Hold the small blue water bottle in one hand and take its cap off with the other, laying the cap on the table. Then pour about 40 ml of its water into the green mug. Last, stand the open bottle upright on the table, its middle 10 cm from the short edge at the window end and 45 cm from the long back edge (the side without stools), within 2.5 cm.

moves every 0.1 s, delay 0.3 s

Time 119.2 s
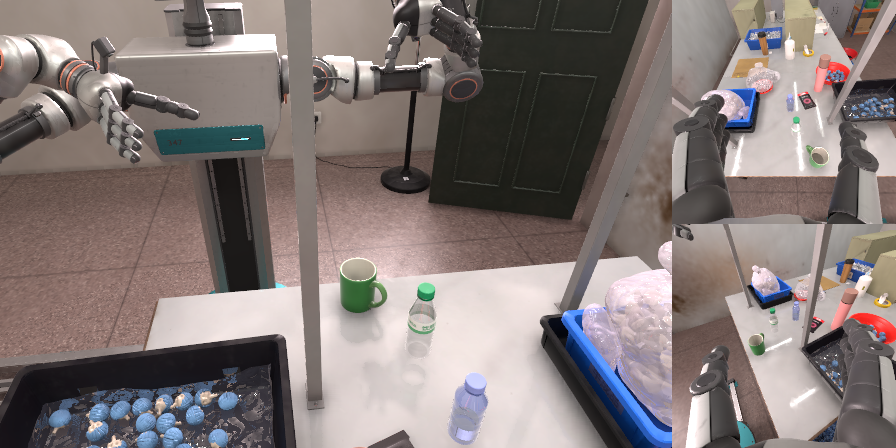C535 R429576426587538469468496405126t500425645i523574647m500574647r477574647e313605434 L542556458516548414402514489126t500576645i523426647m500426647r477426647e577589543

hold
B500503501
B500512505
B500525509
B500538513
B501548517
B502555521
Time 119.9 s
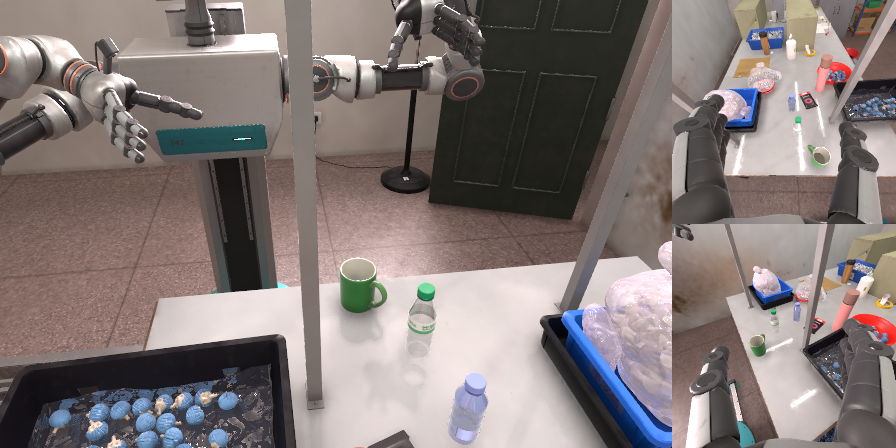C535 R430576426588537469468496405126t500425645i523574647m500574647r477574647e316605433 L543556459517548414402514488126t500576645i523426647m500426647r477426647e579589544

B502560522
B503563523
B505564523
B506561523
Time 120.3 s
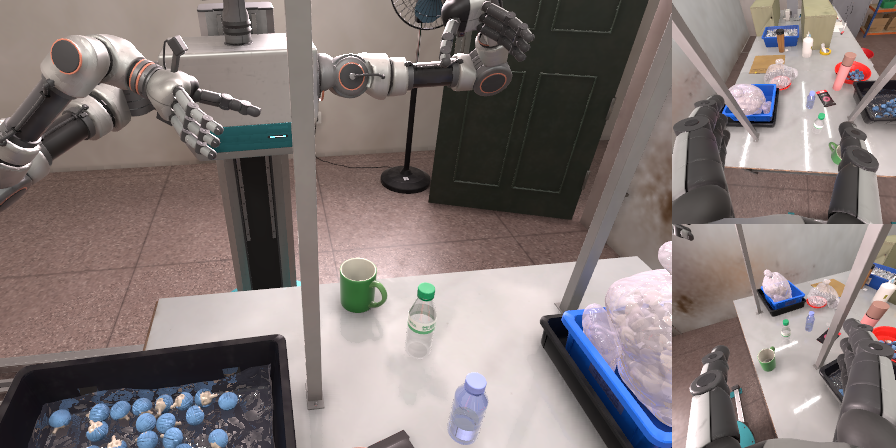C535 R461576430589538474474496404126t500425645i523574647m500574647r477574647e341605431 L572556470522548415403514483126t500576645i523426647m500426647r477426647e598589555

B506556521
B506549518
B506540515
B504529511
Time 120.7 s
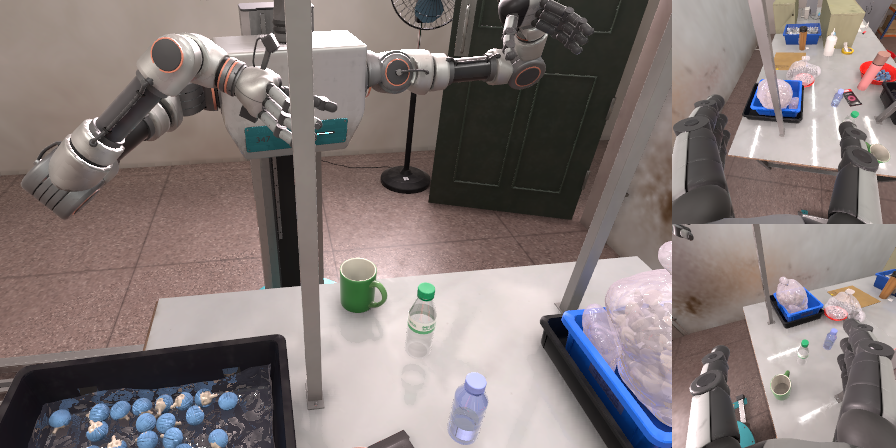C535 R497576436591538481481496402126t500425645i523574647m500574647r477574647e376605429 L604556483528548417404514476126t500576645i523426647m500426647r477426647e624589570

B502517507
hold
hold
hold
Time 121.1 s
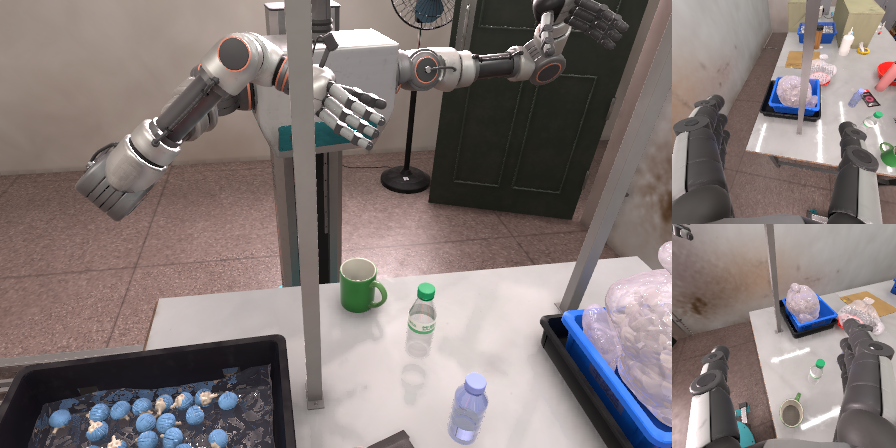C535 R518576440591538484485496401126t500425645i523574647m500574647r477574647e400605427 L623557491531548418405513472126t500576645i523426647m500426647r477426647e641589581

hold
hold
hold
hold
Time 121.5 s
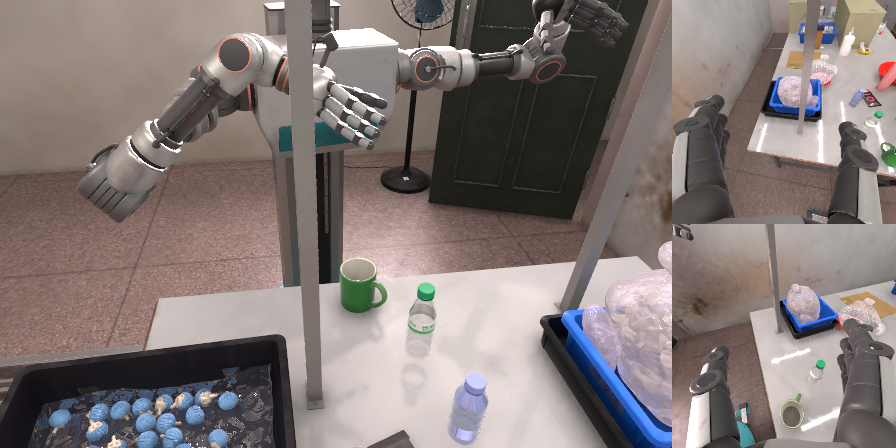C535 R517576439591537484485496401126t500425645i523574647m500574647r477574647e402605427 L622556491531548418405514472126t500576645i523426647m500426647r477426647e642589581

hold
hold
hold
Le502502496
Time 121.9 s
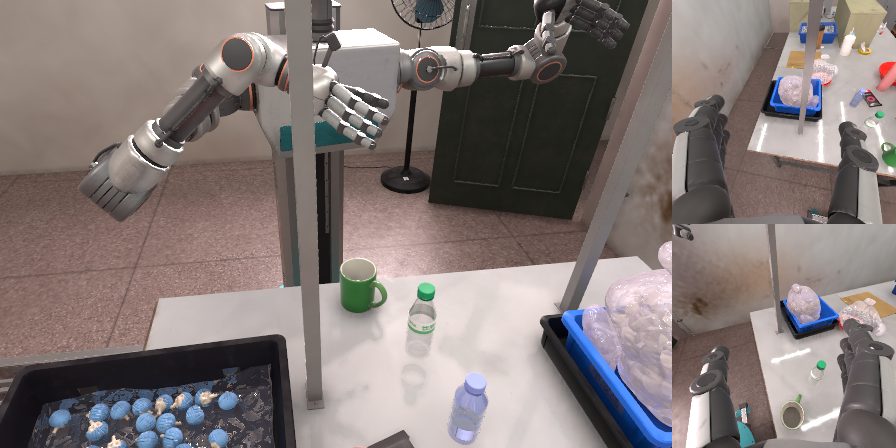C535 R518576440591538485485496401126t500425645i523574647m500574647r477574647e402605427 L623556492531548418405514472126t500576645i523426647m500426647r477426647e642589582

hold
Re499499500 Le502504493
Le503504490
hold
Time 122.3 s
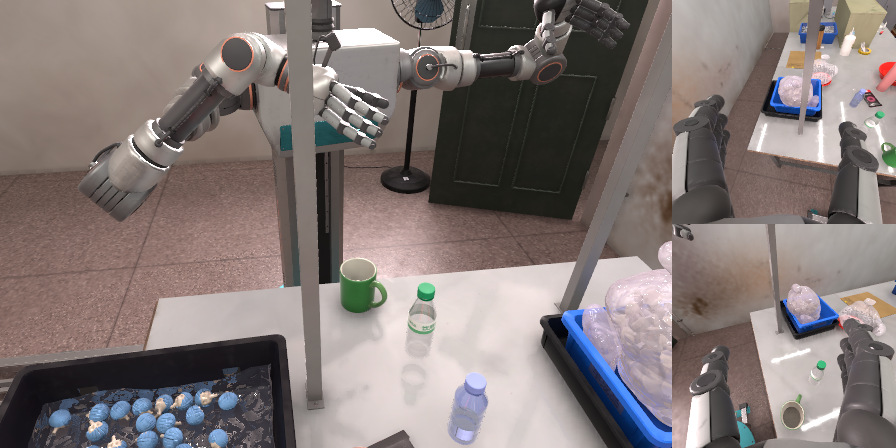C535 R518576440591538484485496401126t500425645i523574647m500574647r477574647e402605427 L623556492531547418405514472126t500576645i523426647m500426647r477426647e643589581

R501501500501501500500t500504500i500496500m500496500r500496500 L500502498t500495500i500505500m500505500r500505500e502503492
R501503502504502501500t500510500i500490500m500490500r500490500 L497505495500501500500t500490500i500510500m500510500r500510500
R501506502509504502500t500511500i500488500m500488500r500488500 L493510489499502500500t500488500i500512500m500512500r500512500
R502509503516508503500t500510499i500489499m500489499r500489499 L488517481498504501500t500490500i500511500m500511500r500511500
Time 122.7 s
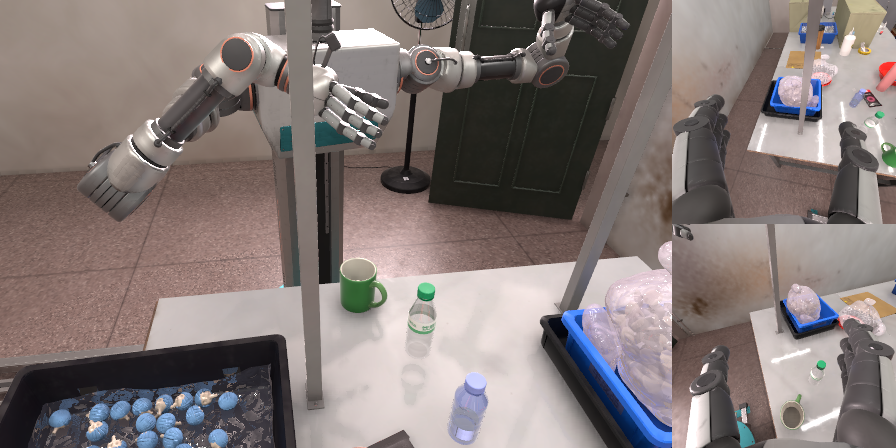C535 R518576440591538484485496401126t500425645i523574647m500574647r477574647e402605427 L623556491531548418405514472126t500576645i523426647m500426647r477426647e643591578

R503511504522511503500t500508499i500489499m500489499r500489499 L484524474497505502500t500492500i500511500m500511500r500511500
R503512504527514503500t500507500i500489500m500489500r500489500 L481529469497506502500t500493500i500511500m500511500r500511500
R503512504529516502500t500506500i500488500m500488500r500488500 L479531466497507501500t500494500i500509500m500509500r500509500
R502511504528518502500t500507500i500487500m500487500r500487500 L478532465497507501500t500494500i500504500m500504500r500504500
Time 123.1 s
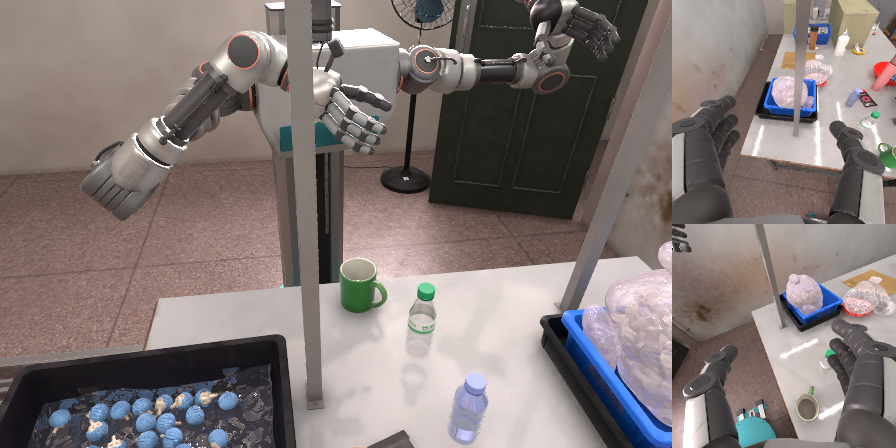C535 R518579441589544484476513404106t500436645i523560647m500560647r477560647e404604426 L619562485528546416404512475106t500563645i523440647m500440647r477440647e644594574

R502511504528519502500t500508500i500488500m500488500r500488500 L477533464496507502500t500493499i500503500m500503500r500503500
R503511505528519502500t500509499i500488500m500488500r500488500 L477533464496507502500t500497500i500504500m500504500r500504500e497526476
R503512504527520501500t500509499i500495500m500495500r500495500 L478533464497507502500t500502499i500501500m500501500r500501500
R503512503526521501500t500510500i500495500m500495500r500495500 L479533463497507502500t500498500
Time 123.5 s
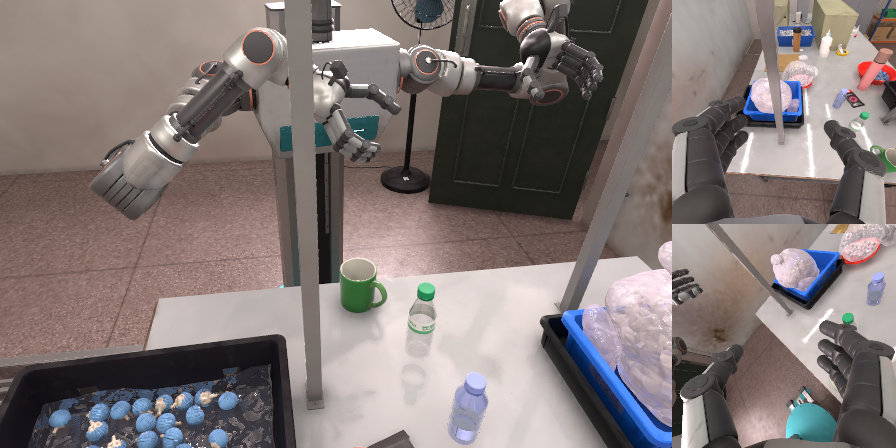C535 R519585443583554483453549427085t500443645i523546646m500546646r477546646e409602425 L610576470519543412402510484090t500557646i523449647m500449647r477449647e644601569

R503511504526521502500t500511500 L479532463496507502500t500489500i500505500m500505500r500505500
R503511505526522502500t500511500 L481532463496507501500t500498500i500500499m500500499r500500499
R503512505525523502500t500507500i500495500m500495500r500495500 L482533462496507501500t500493500i500503500m500503500r500503500
R503512504524524502500t500501500i500499500m500499500r500499500 L483534461496507502500t500502500i500497500m500497500r500497500
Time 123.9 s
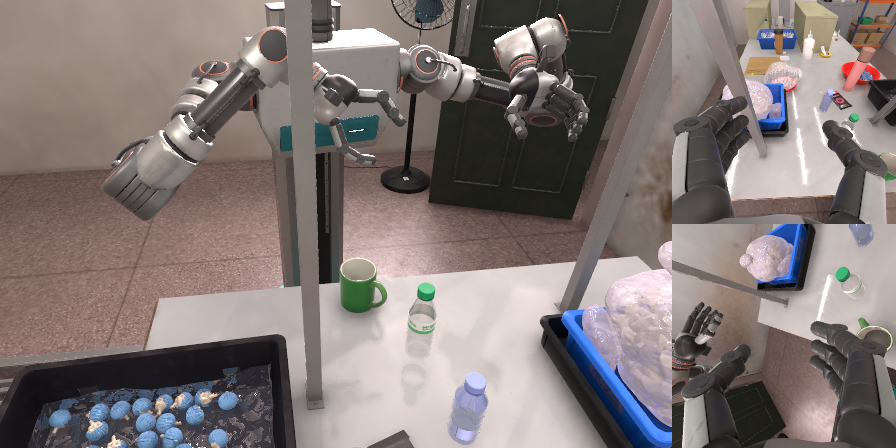C535 R520590444576563483435570469067t500453645i523538647m500538647r477538647e415602424 L600590454508539408400506494087t500555645i523451647m500451647r477451647e643613558

R503512504523524501500t500501500i500499500m500499500r500499500 L483534461497507502500i500498500m500498500r500498500
R503511504522525501500t500502500i500501500m500501500r500501500 L483533462497507502500
R502511504522526502500i500501500m500501500r500501500e519504500 L483533461496507502500e476536480
R503511504522526502500e518504500 L484534461496506501500e474535481
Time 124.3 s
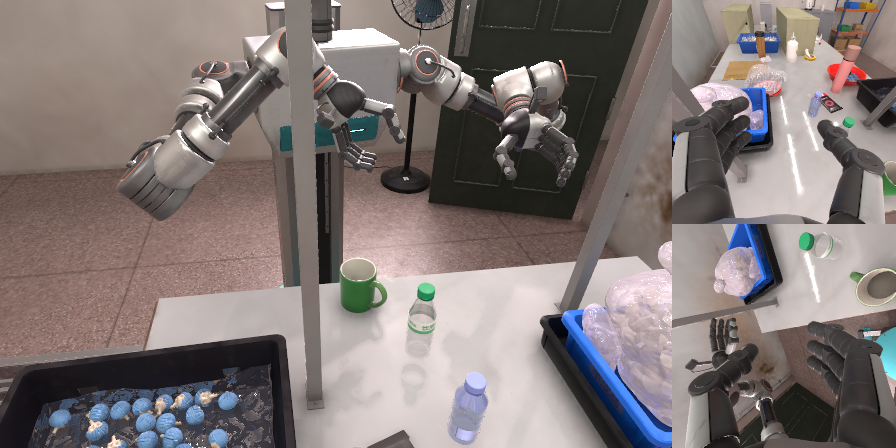C535 R521595446568571483431570520057t500460645i523535647m500535647r477535647e422601423 L592604437498534406400504504080t500550645i523452647m500452647r477452647e637627549

R504512504521526502500e510493499 L484534461496506501500e477527482
R503512504520527502500e507488499 L483534461497507502500e480520483
R502511505519528501500e507490499 L483534462497507502500
R503512505518529501500e507488499 L484533462496506502500
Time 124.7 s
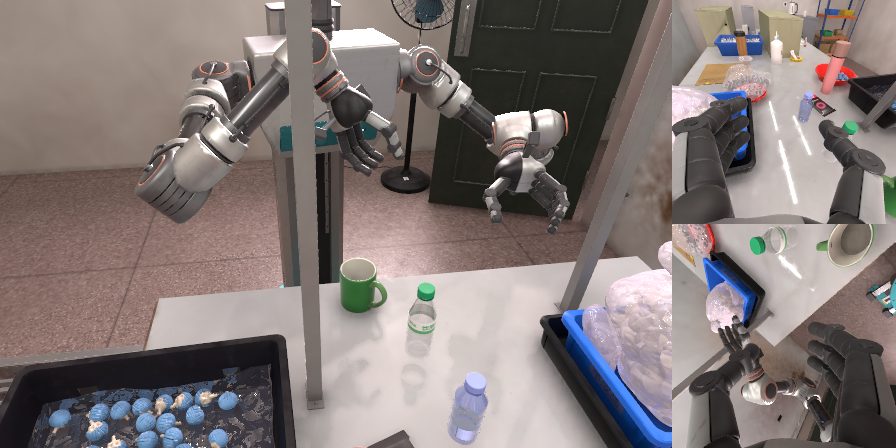C535 R522601448559579483447554565056t500462645i523535647m500535647r477535647e429603423 L585618420487530405401503514083t500551645i523451647m500451647r477451647e628641540

R503512504517529502500e508487499 L484533461496506502500
R503512503517529502500e505484499 L484534461496506501500
R503512504516530502500e508490499 L484534461497506501500
R502511504515530502500e508488500 L483533463497507502500e491501485
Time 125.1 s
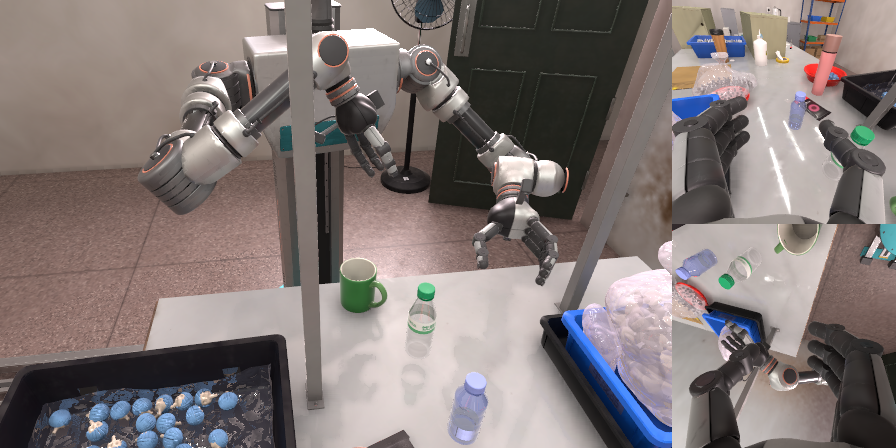C535 R523606450550585483481530593056t500462645i523536647m500536647r477536647e432598423 L577632403477524406403501524083t500551645i523451646m500451646r477451646e620649531

R503511504514530502500e508489500 L484533465497506502500e483501474
R503511504514531501500e509490501 L488533469498503501500e474509478
R503512504512530502500e509489501 L489533476498501500500e468517484
R502512504510527503500e511491501 L490529484
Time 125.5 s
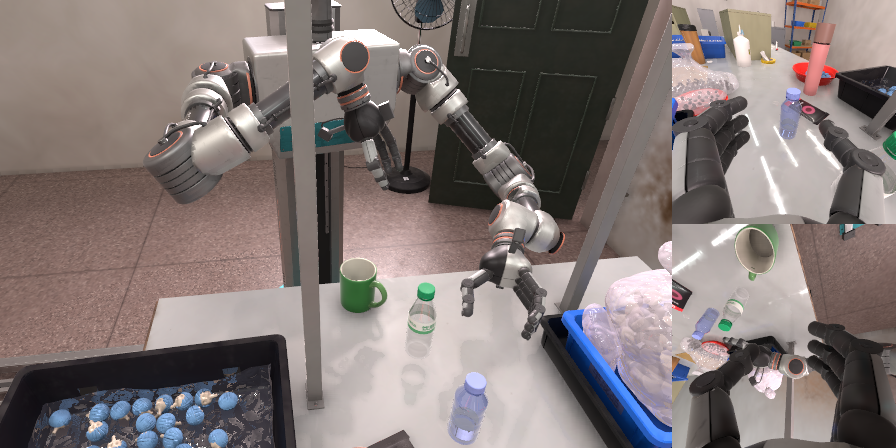C535 R524611451539591483524508597056t500462645i523536647m500536647r477536647e436592422 L569647387466520408406500534083t500551645i523451646m500451646r477451646e614650520

R503511505508523503500 L492524490500500500500
R503509503505516503500 L495516494
R501506502503509502500 L498509496
L499505499
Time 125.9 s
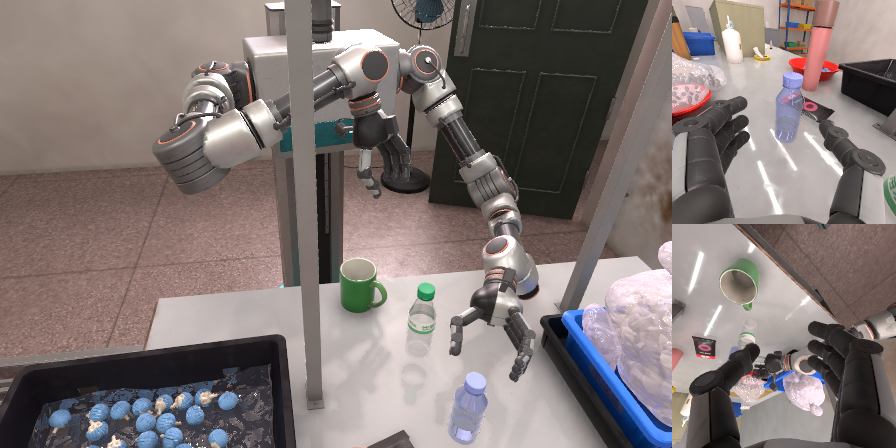C535 R525617453528595484563494578056t500462645i523536647m500536647r477536647e440588423 L564659378464518409407500537083t500551645i523451646m500451646r477451646e602655513

hold
L500500500
hold
L499501498t500495499i500505500m500505500r500505500
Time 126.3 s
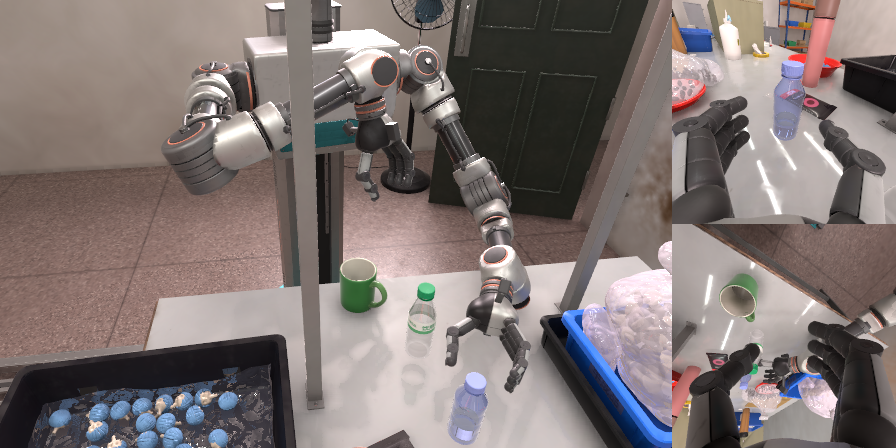C535 R526619454524596485572493569056t500462645i523536647m500536647r477536647e443588423 L563663376464518409407500537083t500551645i523451646m500451646r477451646e597658511

L497503494t500494499
L493506487499500500500i500505500m500505500r500505500
L488510479t500497500i500505500m500505500r500505500
L485512475i500505500m500505500r500505500
L486510475500499500500t500498500i500505500m500505500r500505500
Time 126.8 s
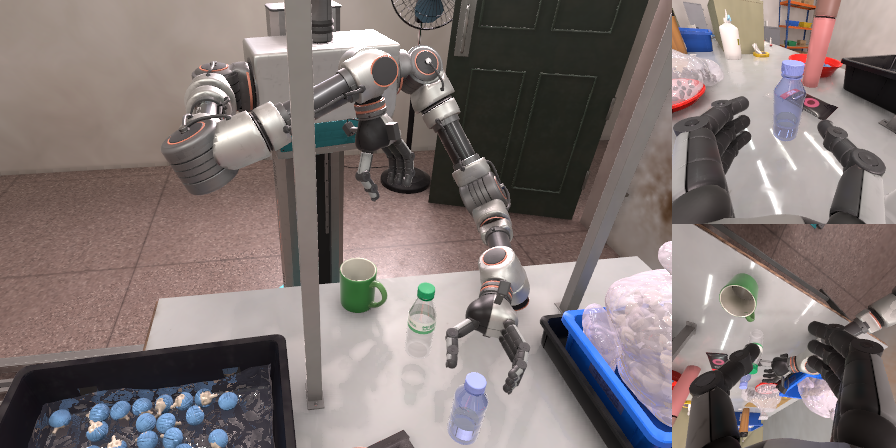C535 R526619454524596485572493570056t500462645i523536647m500536647r477536647e443588423 L562663375464518409407500537077t500548645i523454646m500454646r477454646e596658510

L489505479t500497500i500505500m500505500r500505500e468495481
L493501485t500495500i500505500m500505500r500505500e466499486
L496502493t500495500i500505500m500505500r500505500e470502493
L499504498t500495500i500505500m500505500r500505500e485503498
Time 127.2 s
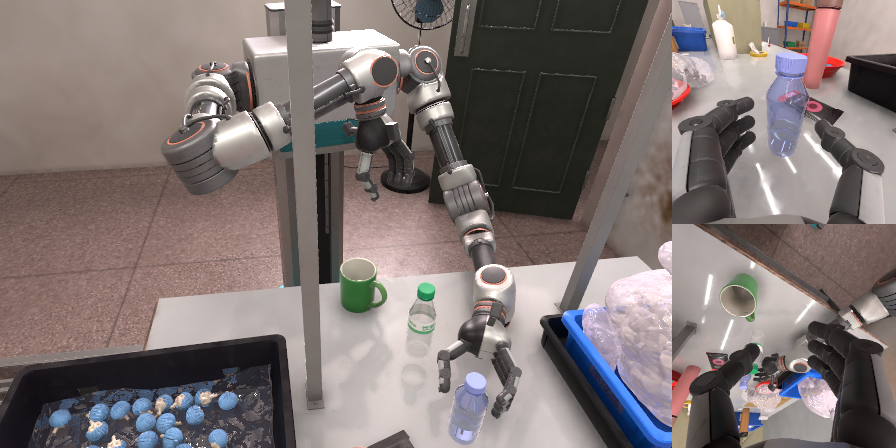C535 R526619454524596485571493570056t500462645i523536647m500536647r477536647e443588423 L557668365463517409407500537069t500546645i523459646m500459646r477459646e582659502

R501500500 L500501499t500495500i500505500m500505500r500505500
R501500500 Lt500495500i500505500m500505500r500505500
Lt500495500i500505500m500505500r500505500
Lt500495500i500505500m500505500r500505500
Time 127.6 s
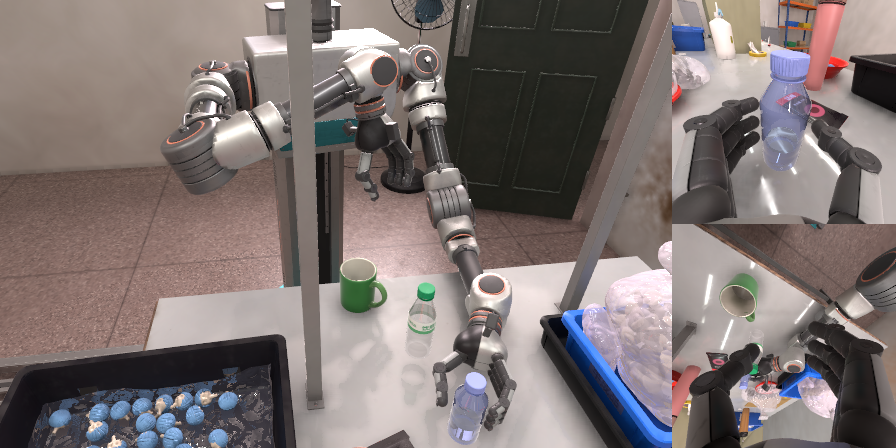C535 R526619454524596485571493570056t500462645i523536647m500536647r477536647e443588423 L555668361464517408407500537061t500542645i523463646m500463646r477463646e571659498

L500500500t500495500i500505500m500505500r500505500
Lt500500501i500505500m500505500r500501500
Lt500499500i500501500m500501500
Lt500488498i500504499m500505499r500505499
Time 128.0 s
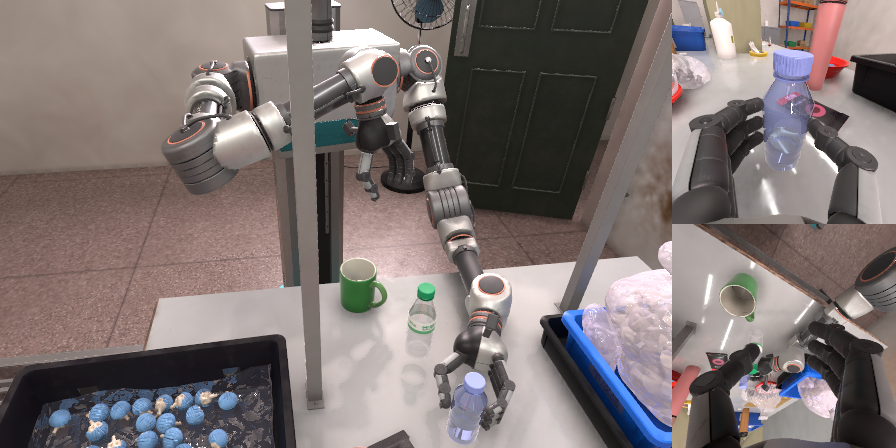C535 R526619454524596485571493570056t500462645i523536647m500536647r477536647e443588423 L555669361464517408407500537049t500536645i523469647m500469647r477469647e571659498

Lt500474492i500510497m500511497r500512497
Lt500463486i500517495m500518495r500519495
Li500518495m500518495
Lt500467487i500520495m500520495r500520495
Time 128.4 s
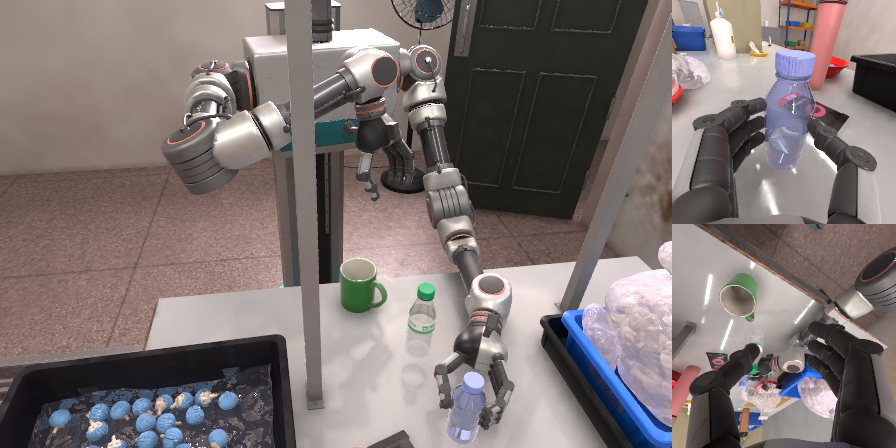C535 R526619454524596485571493570056t500462645i523536647m500536647r477536647e443588423 L555669361464517408407500537047t500536645i523472647m500471647r477470647e571659498

Li500520494m500520494r500520494
hold
Li500517495
L500498500
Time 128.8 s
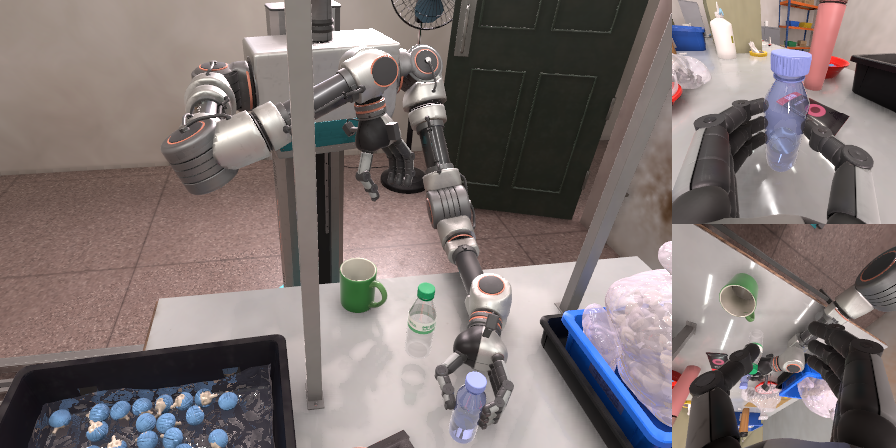C535 R526619454524596485571493570056t500462645i523536647m500536647r477536647e443588423 L555669361464517408407500537037t500529644i523474646m500474646r477473646e571659498

L500495500
L501489502
L504482507
L507475513
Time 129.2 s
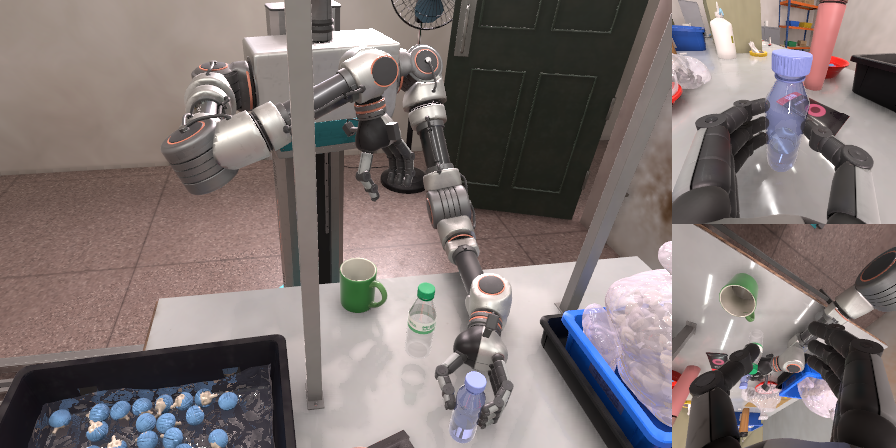C535 R526619454524596485571493570056t500462645i523536647m500536647r477536647e443588423 L555669361464517408407500537036t500529644i523475646m500475646r477474646e571659498

L510470522
L513467529
L516466534e533502525
L516468537
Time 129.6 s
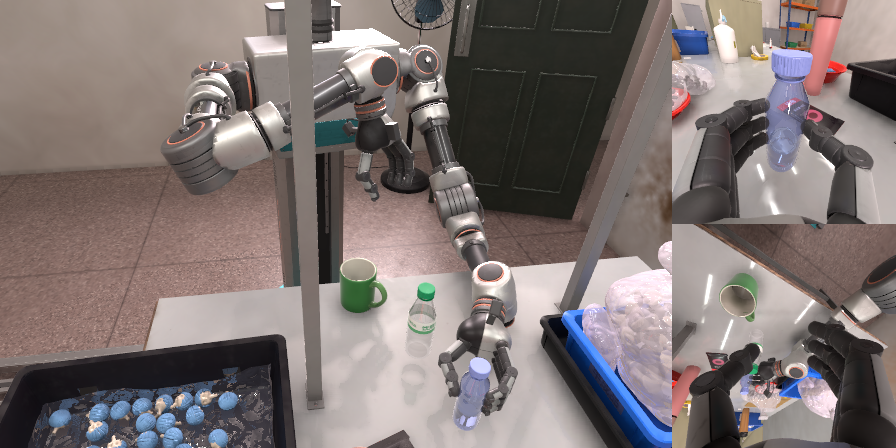C535 R526619454524596485571493570056t500462645i523536647m500536647r477536647e443588423 L557661364465517408407500536036t500529644i523475646m500475646r477474646e578659500

L514471540
L510477543
L506485546
L503492549e514510539
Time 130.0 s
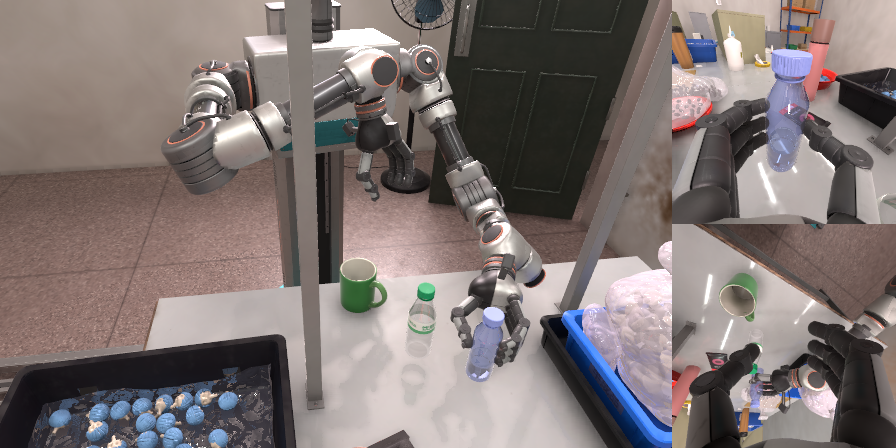C535 R526619454524596485571493570056t500462645i523536647m500536647r477536647e443588423 L563647378465517408407500536036t500529644i523475646m500475646r477474646e593660511

L499497551e510512543
R501501499 L496502551e508510545
R505504497501502501500 L493509549e505509546
R510509495503504503500 L489516545e500509545
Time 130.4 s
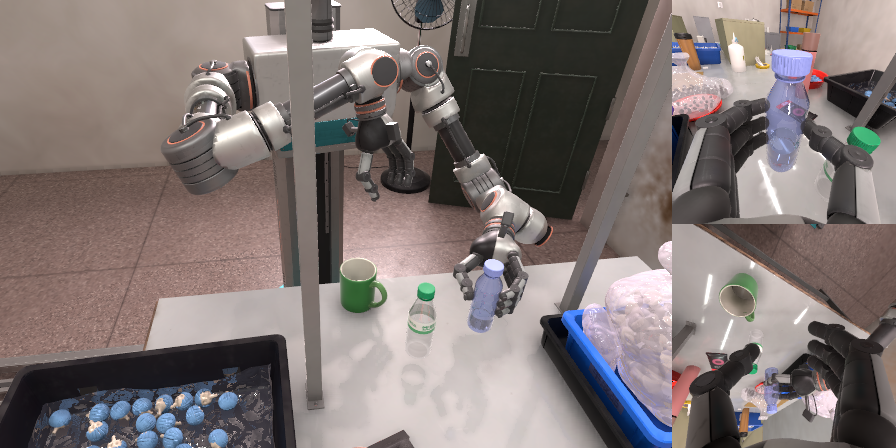C535 R526619454524596485571493570056t500462645i523536647m500536647r477536647e443588423 L565640398465517408407500536036t500529644i523475646m500475646r477474646e601663527

R517514491504506505500 L485524540e495509544
R523519487505508506500 L483529537e492508544
R528524484506509507500 L481532536e491507543
R531526483507510508500 L482533533e492504539
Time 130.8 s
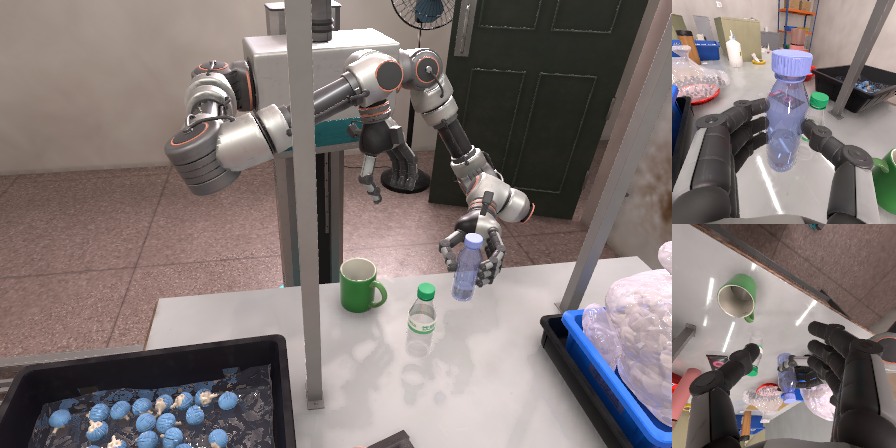C535 R528621453522597486574493567056t500462645i523536647m500536647r477536647e445589424 L562644419464517408407500536036t500529644i523475646m500475646r477474646e603667546

R531527484507511508500 L485532526
R527525485506512507500 L489529519
R521521488504513505500 L493525512
R515517492503513502500 L496519506
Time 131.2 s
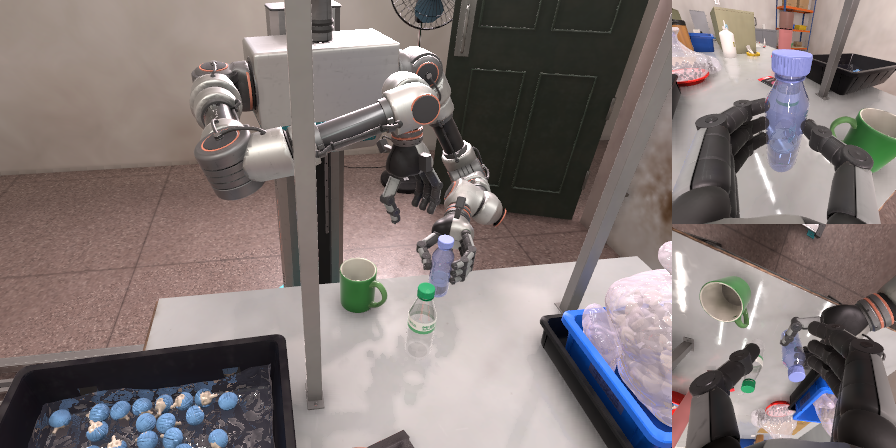C535 R539630447509599493582496556056t500462645i523536647m500536647r477536647e457593427 L554657435464517408407500536036t500529644i523475646m500475646r477474646e598670565

R509512496501512500500 L498513502
R504507499500510500500 L500508500
R501504500500507500500 L500505500
R500503500500505500500 L500505500
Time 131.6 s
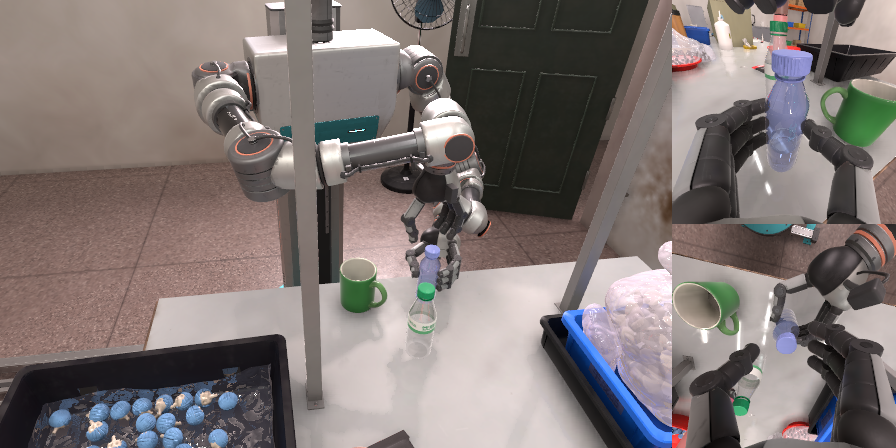C535 R549640442500600500592500540056t500462645i523536647m500536647r477536647e468596431 L551668440464517408407500536036t500529644i523475646m500475646r477474646e599669572

hold
hold
R501500499
hold
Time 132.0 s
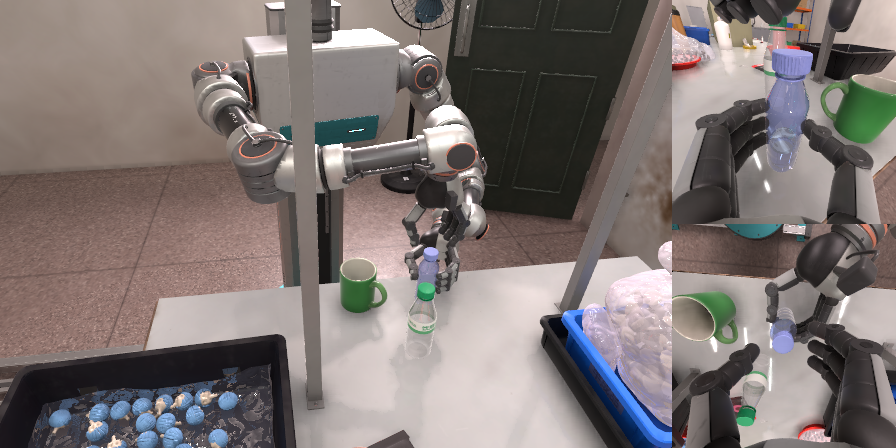C535 R550642442500600501596500528056t500462645i523536647m500536647r477536647e469598432 L550669441464516408407501536036t500529644i523475646m500475646r477475646e600668572

R501501499t500504500i500496500m500496500r500496500
R500505499500501500500t500505500i500495500m500495500r500495500
R500510499t500505500
R500515499500501500500t500505500i500495500m500495500r500495500
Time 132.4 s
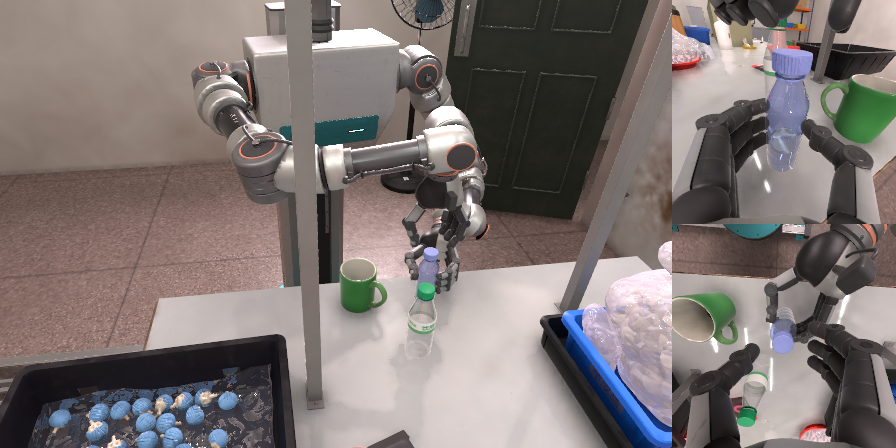C535 R550642442500600501596500528056t500462645i523536647m500536647r477536647e469598432 L550669441464516408407501536036t500529644i523475646m500475646r477475646e600668572

R500517499500501500500t500505500i500495500m500495500r500495500
R500513499t500505500i500495500m500495500r500495500
R500508499t500505500i500495500m500495500r500495500
Rt500505500i500495500m500495500r500495500
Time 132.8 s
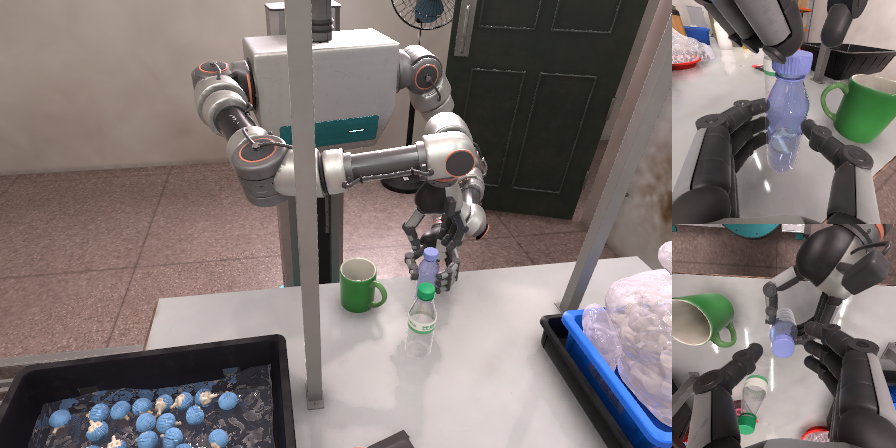C535 R550646442500600500596500527047t500466645i523531647m500531647r477531647e468600432 L550669441464516408407501536036t500529644i523475646m500475646r477475646e600668572

Rt500505500i500495500m500495500r500495500
Rt500505500i500495500m500495500r500495500
Rt500505500i500495500m500495500r500495500
Rt500505500i500495500m500495500r500495500
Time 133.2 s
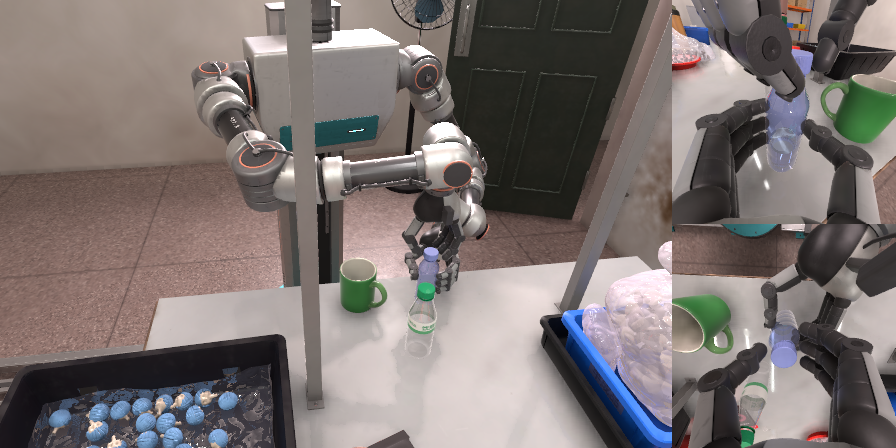C535 R549650441500600500596500526036t500471645i523525647m500525647r477525647e468602432 L550669441464516408407501536036t500529644i523476646m500475646r477475646e600668572

Rt500505500i500495500m500495500r500495500
Rt500501500i500495500m500499500r500495500
Ri500495500r500495500
Ri500495500r500495500
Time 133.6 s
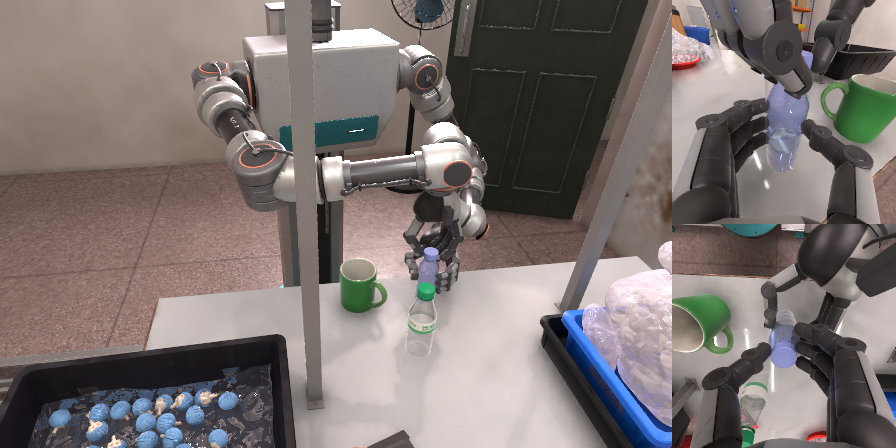C535 R549650441500600500596500526026t500477645i523520647m500520647r477520647e468602432 L550669441464516408407501536036t500529644i523475646m500475646r477475646e600668572

Ri500495500r500499500
Ri500495500
Ri500495500
Ri500495500
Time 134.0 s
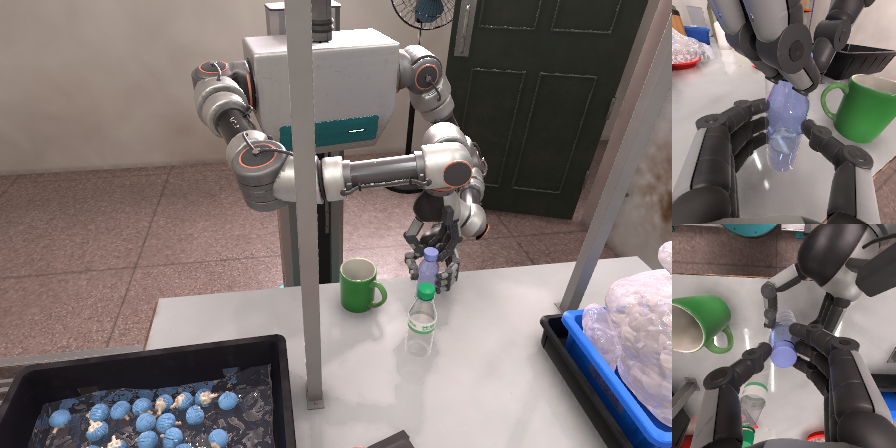C535 R549650441500600500596500526025t500477645i523514647m500520647r477515647e468602432 L550669441464516408407501537036t500529644i523476646m500475646r477475646e600668572

Ri500495500
R501501499t500503499i500499499m500498499r500498499
Rt500506498i500499499m500497499r500496499
Rt500509497i500499498m500495498r500495498
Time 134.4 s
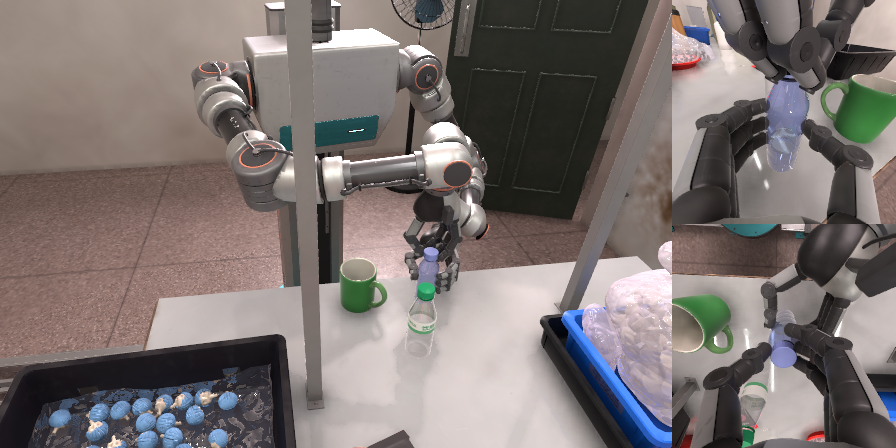C535 R549650441500600500596500526025t500477645i523509647m500520647r477516647e468602432 L550669441464516408407501537036t500529644i523476646m500475646r477475646e600668572

R500501499t500510497i500498499
Rr500495498
Rt500507498m500496499r500496499
Rt500503499m500498500r500498500
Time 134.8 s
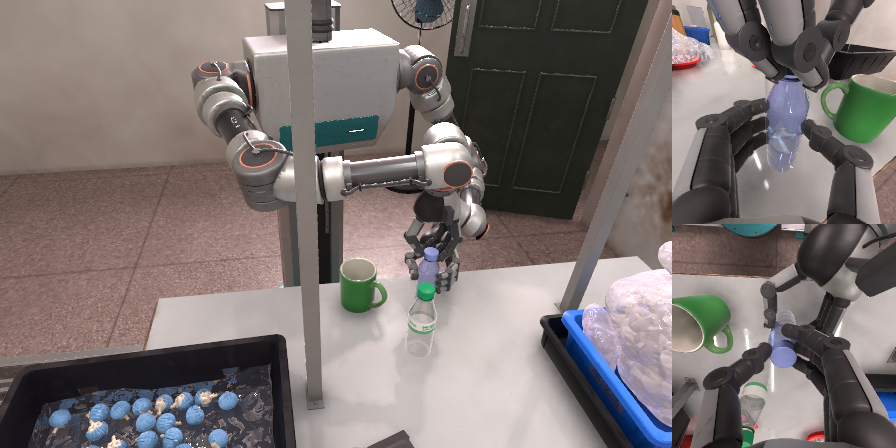C535 R550650441500600500596500526024t500478645i523506646m500519647r477515647e468602432 L551669441464516408407501536036t500529644i523475646m500475646r477475646e600668572

Rt500499500i500501500m500500501r500501500 Lt500470489i500518494
Rt500498500i500502500m500501500
Rt500498500i500503500m500502500r500502500
Rt500497500i500504500m500503499r500502500
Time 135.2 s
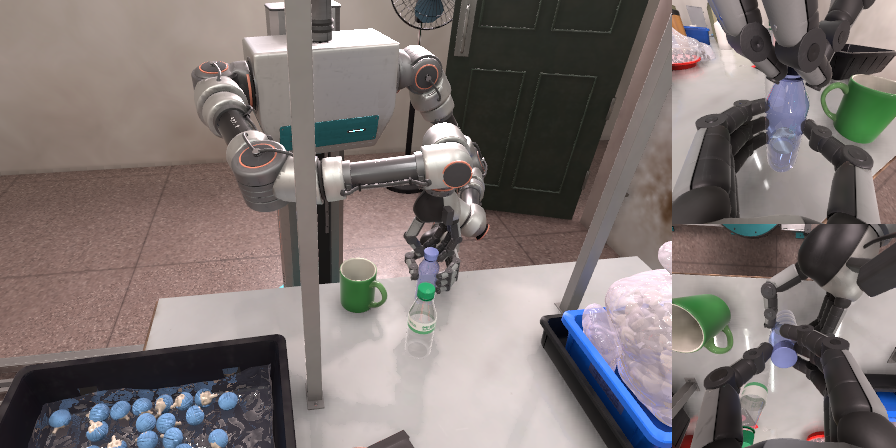C535 R549650441500600500596500526023t500478645i523505645m500519647r477515647e468602432 L551669441464516408407500537036t500529644i523475646m500475646r477475646e600668572

Rt500495500i500506501m500505500r500505500
Rt500493500i500514501m500505500r500508500
Rt500496500i500516501m500503500
Rt500499500r500505500
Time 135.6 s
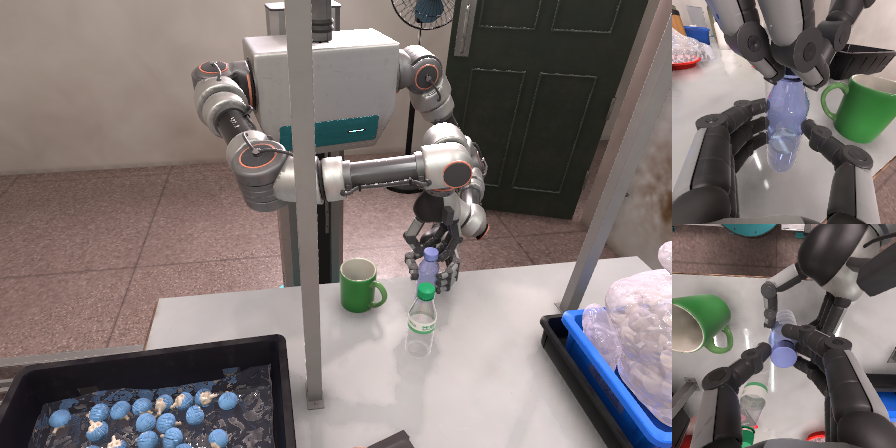C535 R549650441500600500596500526027t500476645i523507645m500521647r477517647e468602432 L551669441464516408407501537036t500529644i523476646m500475646r477475646e600668572

Rt500502500i500508501
hold
hold
Ri500501500
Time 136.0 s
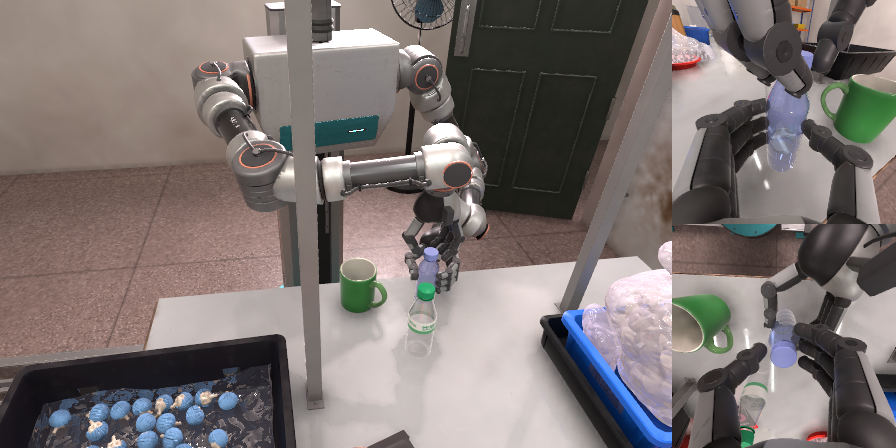C535 R549650441500600500596500526037t500471645i523522646m500525647r477524647e468602432 L551669441464516408407501537036t500529644i523476646m500475646r477475646e600668572

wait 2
Rt500514500m500488501r500487500
Rt500530492m500479493r500479493
Rt500533486m500479492r500479492
Rt500536479m500479492r500479491
R502500499t500537475m500479492r500480491
